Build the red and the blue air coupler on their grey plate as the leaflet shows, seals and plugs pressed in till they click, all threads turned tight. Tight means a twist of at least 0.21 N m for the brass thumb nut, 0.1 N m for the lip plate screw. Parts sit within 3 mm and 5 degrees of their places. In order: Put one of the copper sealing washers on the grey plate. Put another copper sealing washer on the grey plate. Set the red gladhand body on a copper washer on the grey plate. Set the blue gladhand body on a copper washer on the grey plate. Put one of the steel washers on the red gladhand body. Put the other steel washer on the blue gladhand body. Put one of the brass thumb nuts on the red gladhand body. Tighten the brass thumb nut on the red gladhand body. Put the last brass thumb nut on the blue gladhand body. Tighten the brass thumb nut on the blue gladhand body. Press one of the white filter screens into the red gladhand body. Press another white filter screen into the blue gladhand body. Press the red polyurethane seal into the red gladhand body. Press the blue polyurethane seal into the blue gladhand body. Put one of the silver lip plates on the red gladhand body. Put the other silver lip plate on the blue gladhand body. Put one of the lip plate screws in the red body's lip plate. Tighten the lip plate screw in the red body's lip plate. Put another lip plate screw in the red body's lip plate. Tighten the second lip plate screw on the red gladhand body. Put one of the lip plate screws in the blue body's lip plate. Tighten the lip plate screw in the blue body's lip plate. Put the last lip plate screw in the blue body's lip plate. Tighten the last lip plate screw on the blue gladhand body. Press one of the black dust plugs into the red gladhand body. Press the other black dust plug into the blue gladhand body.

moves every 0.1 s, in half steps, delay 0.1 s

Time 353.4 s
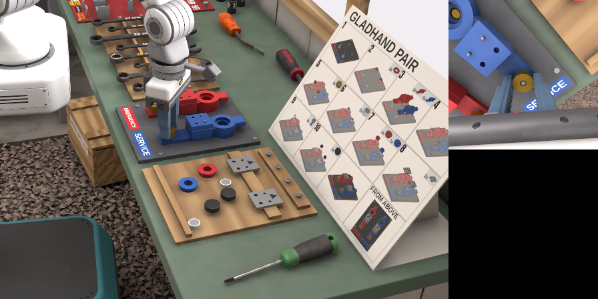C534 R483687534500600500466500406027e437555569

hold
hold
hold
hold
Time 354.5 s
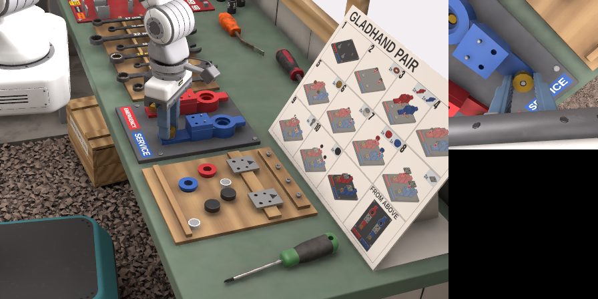C534 R483687534500600500459500409027e437555569

hold
R500500498500504500510
R500500498500504500507
hold
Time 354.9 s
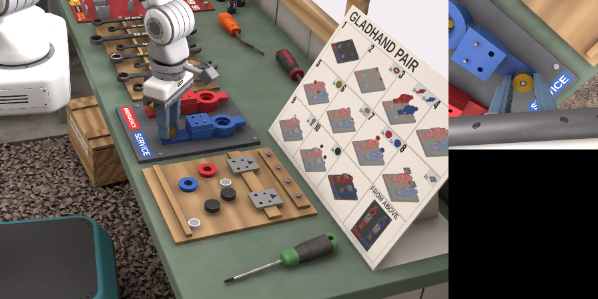C534 R483687534500600500455500411027e437555569

hold
hold
hold
R500498500
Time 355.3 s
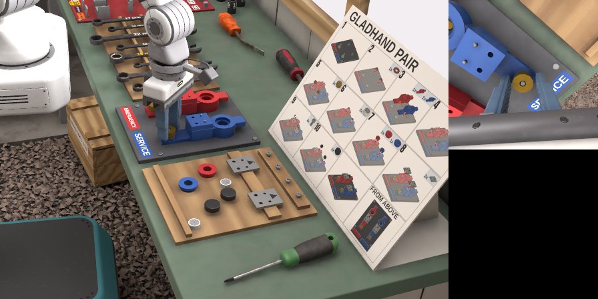C534 R483687534500600500454500411034e437555569

R500486502
R500472500500498498500
R502460489500494498500
R504454479500484500500
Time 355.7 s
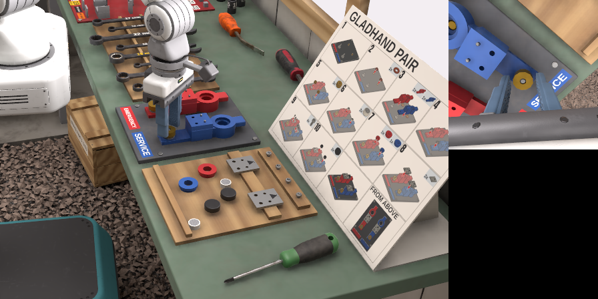C534 R483683534501600500455501411034e434553571

R506466472500460502500
R506480470498436500493
R507492466498424500500
R509496463500422500500
